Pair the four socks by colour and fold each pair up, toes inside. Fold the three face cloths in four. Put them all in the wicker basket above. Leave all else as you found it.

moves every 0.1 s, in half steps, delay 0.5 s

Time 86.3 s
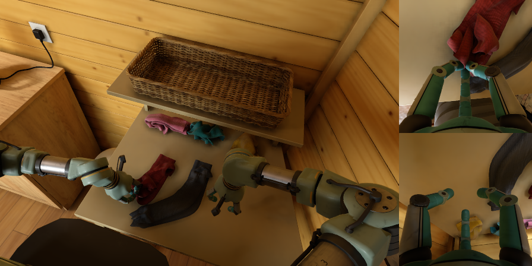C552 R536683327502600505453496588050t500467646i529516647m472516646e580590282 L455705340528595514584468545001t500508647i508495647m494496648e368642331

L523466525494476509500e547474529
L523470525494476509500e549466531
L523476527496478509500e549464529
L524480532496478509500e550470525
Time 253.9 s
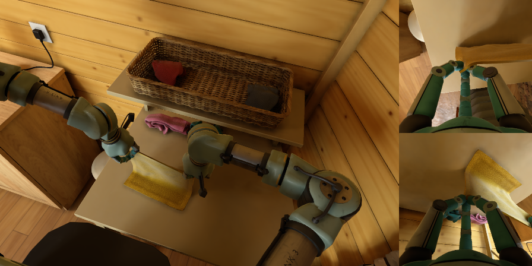C552 R510669343496598518407490536000t500494647i504508648m495504648e570601294 L453671360514597519598484511000t500506647i508494647m496497647e383580346

R511526527500494498500 L504528529498498502500e508544510
R511526525500494498500 L502526527
R510522521500494498500 L503524523500498502500
R508518518498494498500 L502520521500500502500
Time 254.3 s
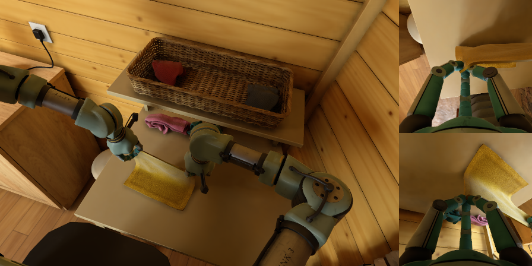C552 R511674348496598517407490535000t500494647i504508648m495504648e569605295 L455676365514597519598484510000t500506647i508494647m496497647e385585347

R507514514 L501514515
R506508510500496498500 L498510510
R505504503 L497504505
hold
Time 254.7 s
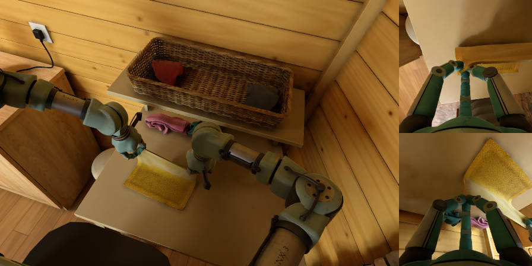C552 R513679353496599516406490531000t500494647i504508648m495504648e568609297 L456681369514598517598484511000t500506647i508494647m496497647e386592349

hold
hold
R503500497 L494502499
R500500492502500500500 L492502498
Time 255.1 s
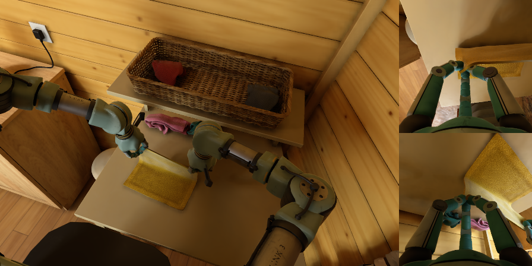C552 R514682355495599516405491529000t500494647i504508648m495504648e566612298 L457684372513598516598485511000t500506647i508494647m496497647e388594350

R499504487504498501500 L491506494502498498500
R496506481506496501500 L488506491505498497500
R493508476510494502500 L486510489507498495500
R492510472512494501500 L485512486507500495500
R490512469512494501500 L483514486507500495500
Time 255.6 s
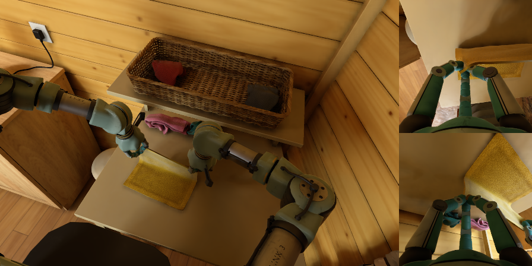C552 R514682356495599516404491528000t500494647i504508648m495504648e566612298 L457684373513598517598485511000t500506647i508494647m496497647e388594350

R490514469512494501500 L483516484508500493500
R488516469512492503500 L483516484508498493500
R488516469512492503500 L483516484508498493500
R490516469514494503500 L483516484510498494500
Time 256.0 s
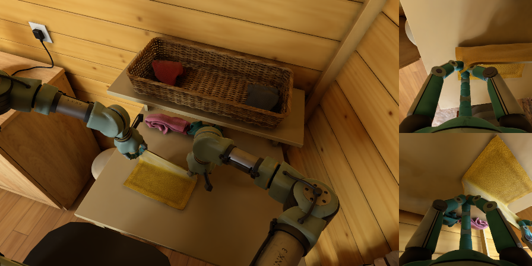C552 R512683353493598520404488525000t500494647i504508648m495504648e568613296 L456685371514597519598483511000t500506647i508494647m496497647e387595350

R488518469513494505500 L481518482510498494500
R488520469513494505500i461472454 L480520479510498494500
R488522469513492505500 L480522479510500494500
R486526468513492505500 L480526477510500492500
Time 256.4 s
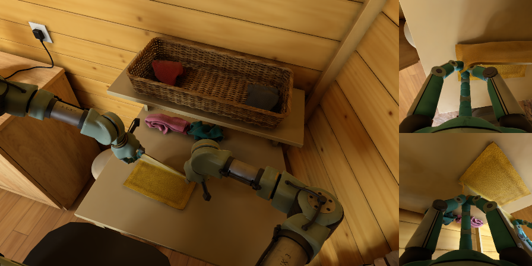C552 R510686349491596527403486520000t500493647i504508648m495504648e571617293 L455688369518596523597480510000t500506647i508494647m496497647e383597349

R487528466513492505500 L481526475510500492500
R486528468513494505500 L481528475510498492500
R488528469514494503500 L480526477510498494500
R490528471510496502500 L482526478507498495500
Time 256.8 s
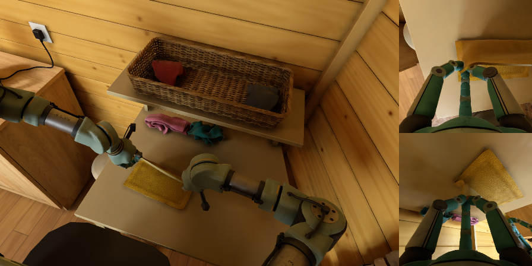C552 R508689344487593533403482515000t500493647i504508648m495504648e574621289 L453691366521594527597476509000t500506647i508494647m496497647e379601349

R490528471506498501500 L486524479505498495500
R491526474 L486524481
R493526476502500500500 L487524483
R495528476 L487524483
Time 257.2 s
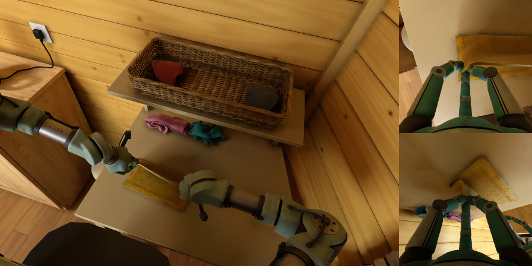C552 R505693340483590540403478509000t500493647i504508648m495504648e576628284 L450695363525591532596472507000t500506647i508494647m496497647e375606348

R495530476 L487526483
R495532474 L487528483
R495530476t500532474i462474456 L490528481500500500500
R492528478 L492526482
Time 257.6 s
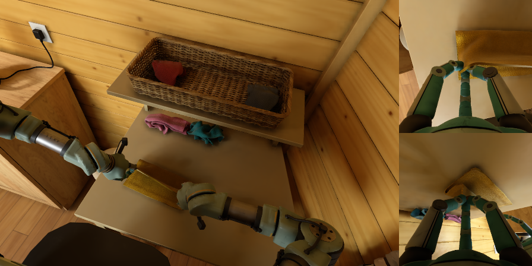C552 R503698336482588543403477507000t500493647i504508648m495504648e576633281 L449699359526590535595469507000t500506647i508494647m496497647e372612346

R494526482 L494524482
R493522484t500523484i474479474m533484471 L495520485
R495520487t500523485i475480475m532485472 L497516487
R496514489t500524484i474479474m533484471 L496512491
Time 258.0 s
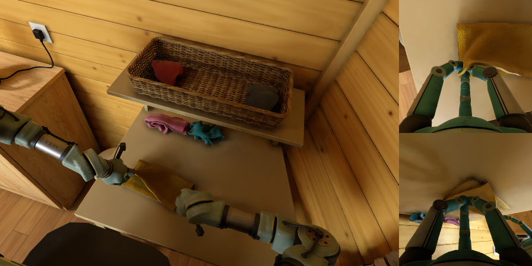C552 R502703332482588543403477506000t500496646i502506647m494501648e576638279 L447704357526590535595469507000t500505647i508494647m496497647e371616346

R498510491t500524483i474479473m534484470 L497508493
Rt500529479i468476465m540480462
Rt500533474i464474457m544478453
R498498498
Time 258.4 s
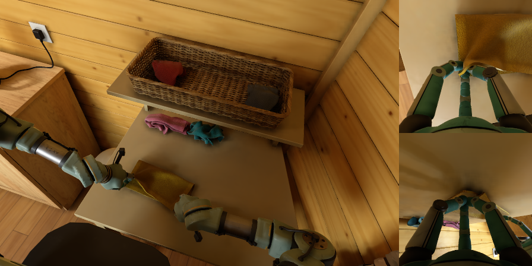C552 R501708330482588543403477507000t500496646i501506646m493501648e576642277 L446708355526590535595469507000t500505647i508494647m496497647e371620345

Rt500532474
hold
hold
Ri467473458m544479453
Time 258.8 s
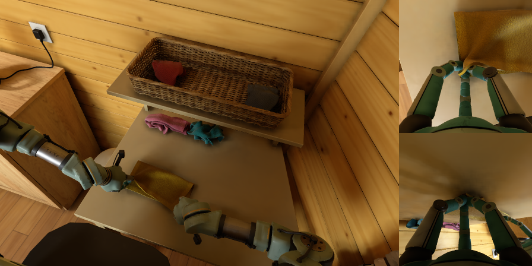C552 R501710329482588543403477507000t500496646i500507646m492501648e575643277 L446710354526590535595469507000t500505647i508494647m496497647e371621345

hold
L498498498
R498496500
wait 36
R498494498 L498498498502504500500
R498490498 L498498498503510503500
R496484499 L499498496505518505500
R494478501 L499496496507526508500
R492478500 L501496496510534510500
R489482502 L499496494512538513500
R487488503 L499496494512542513500
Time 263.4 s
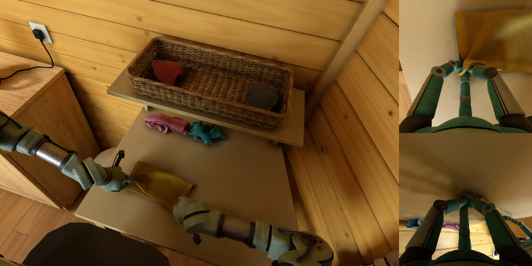C552 R501709329482588543403477507000t500497646i498507646m492500648e575643277 L446710354526590535595469506000t500505647i508494647m496497647e370621345

R480494506t500517489i483482482m528488479 L499494494512542513500
R473498511t500513492i488484487m523491484 L499494494510540512500
R466500515t500510493i492487490m519494487 L499496494510536512500
R461502518t500508494i494488492m516496490 L501496496506528510500
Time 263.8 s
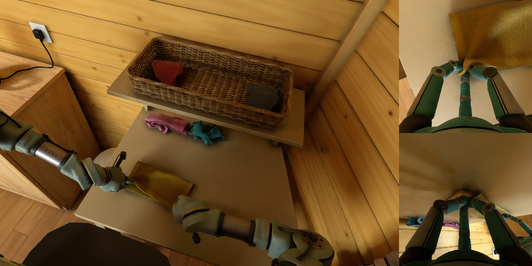C552 R500707329482588543403476507000t500497646i498507646m492500648e575642278 L445709353528590534596473493000t500505647i508494647m496497647e370620345

R461502518t500503497i499492497m509499495 L501496496505520507500
R466502515t500502499i501493499m507501497
R475502511t500502499i500494498 L498498498
R485504505m507500497 L498500498m539524455
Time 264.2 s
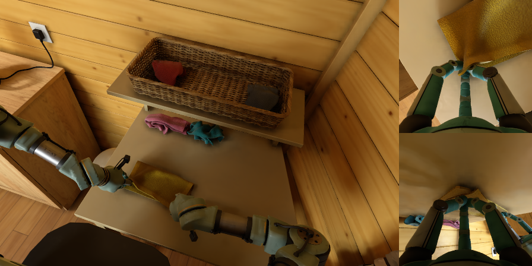C552 R497706330482588543403477507000t500496646i500507646m492501649e573642281 L445709353529590534593481469000t500505647i509494648m496497648e372617346

R494506501t500503498 L498502498
R498510498i499495498 L500502498
R498512498 L500502498
R500512498 L500502498
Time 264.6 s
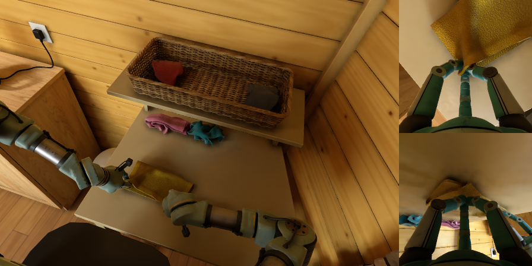C552 R491706333482588543403477507000t500494646i503506646m491502648e568644286 L446709352529590532589487456000t500505647i509494648m497497647e373615347

R500510498i497494498m508498497
R500508498t500515492i483486487m523490485
R500506498t500520488i476483480m530486478
Rt500517491i480486485m525488482
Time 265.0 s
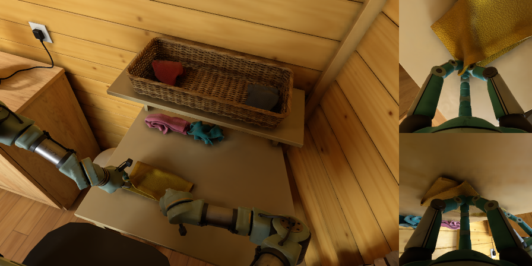C552 R489708334482588543403477507000t500493646i504506646m492503648e566645287 L445710352529590532589487456000t500505647i510494648m497497647e373615347

Rt500518490i479484483m527487480
R500502498t500521487i475482479m531484476
R502502498t500524483i471480473m535482470
R506502499t500527481i468478469m538480465
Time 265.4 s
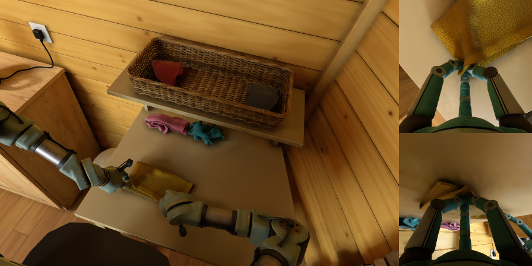C552 R489710334482588543403477506000t500494645i504504646m492502648e566646286 L445710352529590532589487456000t500505647i510494648m497497647e373615347

R509500498t500530478i466476463m541479459
R513500499t500532475i464474458m543477453
R517500498
R521500498
R521500498
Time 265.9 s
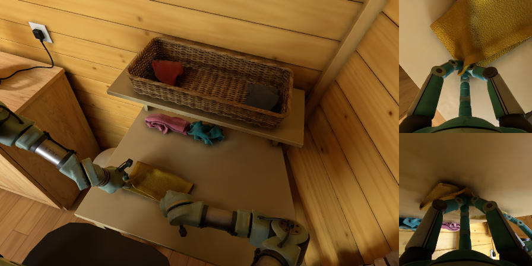C552 R490710334482588543403477506000t500496645i502505646m493502648e566647286 L445710352529590533589487456000t500505647i510494648m497497647e373615347

R521500498i467472460
R521500498
R523498499
R521498498i471472462
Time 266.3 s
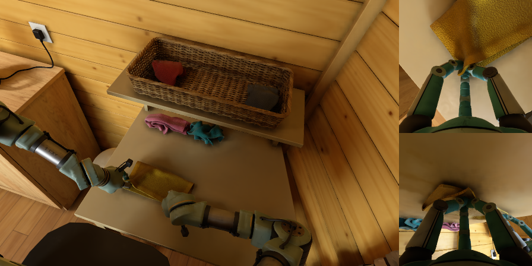C552 R491710334481588543403476506000t500498645i498508645m492501648e567646285 L445710352529590532589487456000t500505647i510494648m497497647e373615347

R517498498t500512491i494478486m528500479
R515498499t500507495i502481494m522503486
Rt500509493i498478490m527500480
R508498500t500510492i494476484m533498470
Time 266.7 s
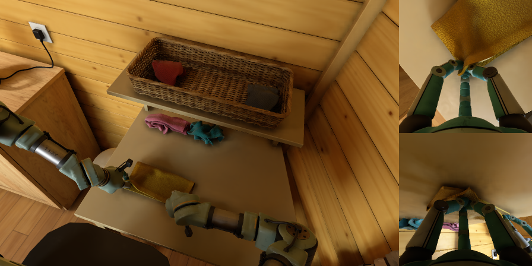C552 R495710334481588543403477506004t500504642i487507639m493491644e569645283 L445710352529590532589487456000t500505647i510494648m497497647e373615347

R504498499i494475484
hold
Ri496478486m531499472
hold
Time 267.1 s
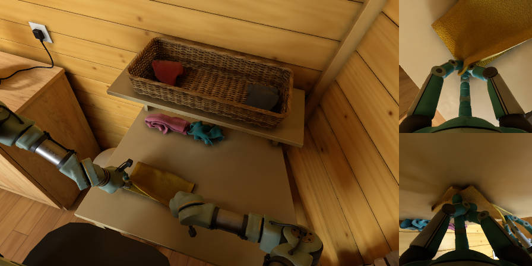C552 R497711334482588543403477506026t500517634i473506629m502482638e571645281 L445710352529590532589487456000t500505647i510494648m497497647e373615347

hold
hold
Ri497478486
Rt500508492
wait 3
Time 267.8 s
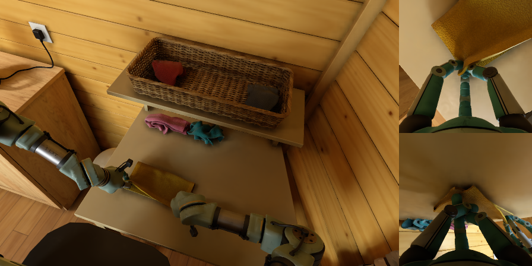C552 R498711334482588543403477507030t500519634i470503628m505480636e572644281 L445710352529590532589487456000t500505647i510494648m497497647e373615347

Rt500507493
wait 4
R500494498t500505496i496482486m528498474 Lt500466472i459524457m538523456
R500488498t500493503i509487500m516503488 L500496498t500478483i469518473m527517473
R500480498t500469511i531502513m491519505 L500494498t500500495i492505492m503503493
R500472498t500446514i558516519m465534511 Lt500515499i508496498m486493499
R500468498t500452514i558516519m466539512 L500494498t500516500i510494499m483491500
R498466498t500464506i543514511m478532506 Lt500516501i510493500m483489502
R498466498i519507502m489515501 Lt500506501i506496501m490494502
R500468498m495506500 Lt500500501i501499501m493495502
